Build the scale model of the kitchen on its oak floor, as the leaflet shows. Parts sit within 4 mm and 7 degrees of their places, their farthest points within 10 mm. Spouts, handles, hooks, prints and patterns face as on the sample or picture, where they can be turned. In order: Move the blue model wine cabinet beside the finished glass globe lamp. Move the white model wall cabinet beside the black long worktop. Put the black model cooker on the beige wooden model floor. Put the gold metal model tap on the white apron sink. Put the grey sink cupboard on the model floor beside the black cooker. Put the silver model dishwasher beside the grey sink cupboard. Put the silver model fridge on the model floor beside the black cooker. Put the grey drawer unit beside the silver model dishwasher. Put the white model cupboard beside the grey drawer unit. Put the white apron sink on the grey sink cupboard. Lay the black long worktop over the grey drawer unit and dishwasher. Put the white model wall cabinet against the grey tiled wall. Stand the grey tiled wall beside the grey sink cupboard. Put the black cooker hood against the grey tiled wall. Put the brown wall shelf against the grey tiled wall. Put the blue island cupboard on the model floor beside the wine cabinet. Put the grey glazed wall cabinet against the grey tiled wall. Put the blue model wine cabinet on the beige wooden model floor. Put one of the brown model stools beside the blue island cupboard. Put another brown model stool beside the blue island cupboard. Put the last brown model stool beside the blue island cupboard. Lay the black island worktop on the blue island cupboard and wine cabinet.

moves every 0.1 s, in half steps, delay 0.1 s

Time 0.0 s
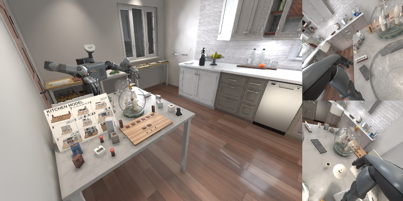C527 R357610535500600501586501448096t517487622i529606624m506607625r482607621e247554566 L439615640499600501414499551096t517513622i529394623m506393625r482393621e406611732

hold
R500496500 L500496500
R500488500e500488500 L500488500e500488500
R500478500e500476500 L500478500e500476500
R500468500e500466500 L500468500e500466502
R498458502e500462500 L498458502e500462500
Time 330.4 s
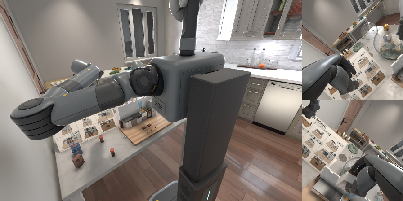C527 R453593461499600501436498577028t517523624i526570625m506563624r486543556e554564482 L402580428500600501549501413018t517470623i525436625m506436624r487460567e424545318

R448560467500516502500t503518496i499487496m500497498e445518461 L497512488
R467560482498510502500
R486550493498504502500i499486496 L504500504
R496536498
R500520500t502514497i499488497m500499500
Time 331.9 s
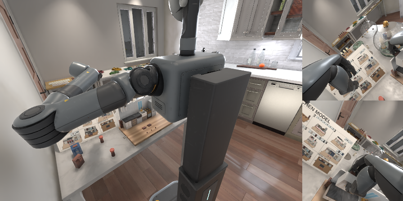C527 R443609455498600501445498583029t517523624i526571625m506565623r486543556e541569472 L402582425500600500549500413018t517470623i525436625m506436624r487460567e427549315

Ri499489497m500504499
Rt502512498m500505500
Rm500506501
Rm500506501
hold
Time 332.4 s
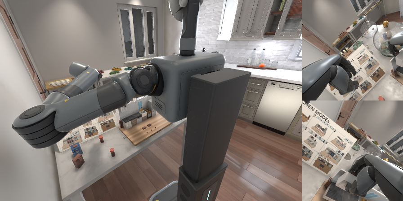C527 R443609455498600501445498583033t517523624i526570625m506573623r486543556e541569472 L402582425500600500549500413018t517470623i525436625m506436624r487460567e427549315

hold
hold
R495502510498502494500m500505500
R489502521493504490500
R487502519494504492500
R491502513496502494500
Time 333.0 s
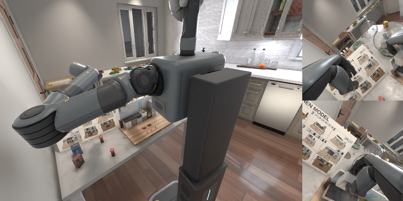C527 R442609457502600499446502584036t517523624i526570625m506579624r486543556e539569471 L402582425500600500549500413018t517470623i525436625m506436624r487460567e427549315

R495504508
R498508506
R498512506
R498516504502500502500
R498520504
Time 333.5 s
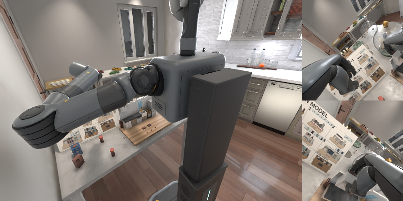C527 R440611458504600496446505584037t517522624i526570624m506581624r486543556e538568470 L402582425500600500549500413018t517470623i525436625m506436624r487460567e427549315

R500520504502502502500
R500512504
hold
hold
hold
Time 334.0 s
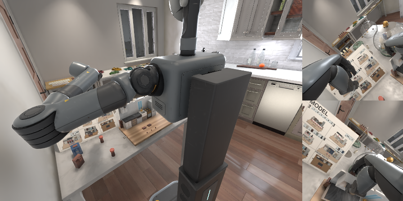C527 R440614458503600498447504585037t516521624i526569624m506581624r486543556e538570470 L402582425500600500549500413018t517470623i525436625m506436624r487460567e427549315

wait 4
R496510504
R496514504498502498500
R498518504500502500500e500500500
R500520502e504502502
R504520498502500502500e506506500
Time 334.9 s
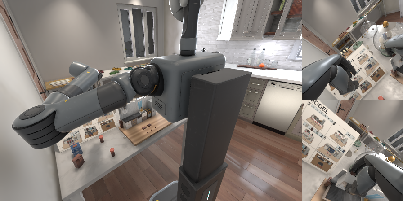C527 R440617458504600497447504585037t516521624i525569624m506581624r486543556e538570470 L402582425500600500549500413018t517470623i525436625m506436624r487460567e427549315

R506518496502500502500
hold
hold
R502514500
hold
Rt502509499i499492499
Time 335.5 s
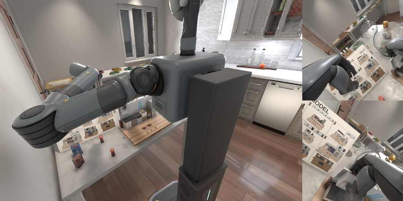C527 R441618458502600498447502585036t516523624i526570624m506581624r486543556e539571470 L402582425500600500549500413018t517470623i525436625m506436624r487460567e427548315

R502508500500500500500t501503500i500497500
R502504498t500499500i500501500
R502504498t500498500m500502500
Rt500498500i500501500m500503500
Rt500498500i500502500m500503500
Rt500496500i500504500m500504500
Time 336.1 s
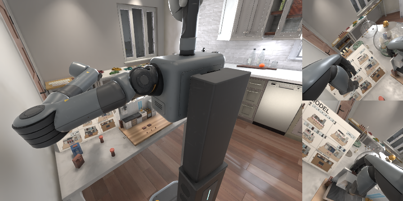C527 R441618457502600498447502585041t516520624i526572625m506583624r486543556e539571470 L402582425500600500549500413018t517470623i525436625m506436624r487460567e427549315

Rm500501500
R500494500t500496500i500504500m500499500r500499502
R500476500t501496500i500503500m500497501r500499505
R500454502m500497501r500499505
R503434512i500502500m500496501r500499505
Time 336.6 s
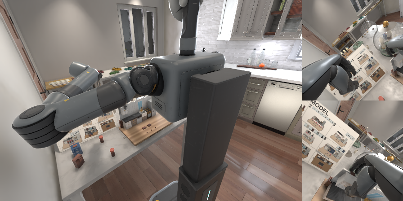C527 R441614457502600498447502585049t516515624i526578625m506583624r487542559e539570470 L402582425500600500549500413018t517470623i525436625m506436624r487460567e427549315

R510424525m500497500r500499505e503470522
R519428549500502500500r500499504e518468531
R528438570r500499503
R537452584
R544464587
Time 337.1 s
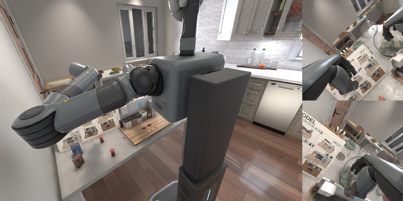C527 R445596470502600498448502585049t517514624i526579625m506579624r487540566e543563476 L402582425500600500549500413018t517470623i525436625m506436624r487460567e427549315

R550472587502502500500
R553476585
R559480582500502500500e566486526
R565484580500502500500e570486524
R569486576e573492517
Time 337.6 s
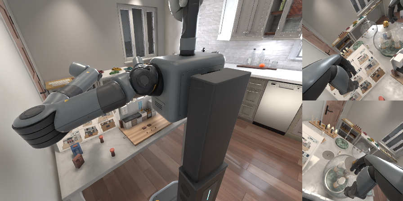C527 R460589493501600499449502586049t517514624i526579625m506579624r487540566e559560485 L402582425500600500549500413018t517470623i525436625m506436624r487460567e427549315

R577492571500502500500e575496511
R580494563500504500500e583494507
R586498555
R591500546502502500500
R597502540
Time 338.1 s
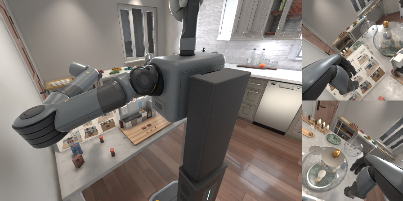C527 R482588511501600499451501587049t517514624i526579625m506579624r487540566e581559488 L402582425500600500549500413018t517470623i525436625m506436624r487460567e427549315

R600506530500502500500
R601510520
R603514510500502500500e598482466
R602518500e598468460
R600522492500502498500
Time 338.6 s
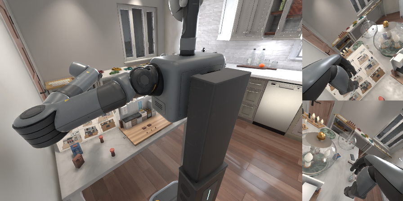C527 R509590518500600500452500588049t517514624i526579625m506579624r487540566e608556481 L402582425500600500549500413018t517470623i525436625m506436624r487460567e427549315

R599526486500504500500
R597532480
R593538474
R588544470
R582550467500502498500
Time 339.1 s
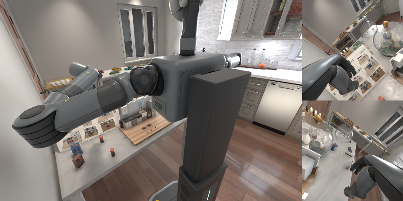C527 R536599513499600500454500589049t517514624i526579625m506579624r487540566e633542465 L402582425500600500549500413018t517470623i525436625m506436624r487460567e427549315

R574560465
R568568466
R560578466
R552586471
R541590477e515554491
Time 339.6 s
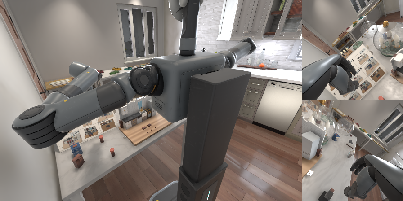C527 R555617503500600500455500589049t517514624i526579625m506579624r487540566e639522454 L402582425500600500549500413018t517470623i525436625m506436624r487460567e427549315

R527586486
R514572493
R506552498
R500528498
R500512498
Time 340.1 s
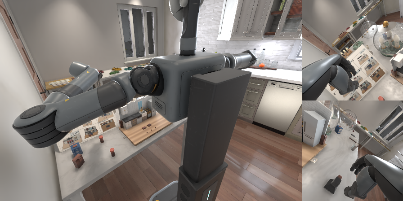C527 R560636501500600500455500589049t517514624i526579625m506579624r487540566e643540451 L402582425500600500549500413018t517470623i525436625m506436624r487460567e427549315

hold
hold
hold
R484516495500502502500
R469534490
R475550492
